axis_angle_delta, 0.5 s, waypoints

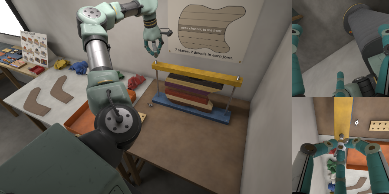R 293 -722 348, -3 -8 -100, 32 94 -9, 14, tips 0 -15 147, 15 9 146, -12 7 146. L 340 177 532, 0 0 -100, 0 -100 0, 142, tips 0 82 147, 71 -41 147, -71 -41 147. Base. Camera -165 -105 787, 49 -52 -70, -80 -59 -11

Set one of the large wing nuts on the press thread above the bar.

right position: 0.2 -0.1 -2.3; rotation: -0.16 0.75 0.64 0.3; gripper: 0.1; thumb: 0.0 1.4 -0.7; index: -1.3 -1.2 -0.9; middle: 1.3 -1.1 -0.8
left position: 0.0 0.0 0.0; rotation: -0.69 -0.72 0.07 0.1
base: 0.0 0.0 0.0
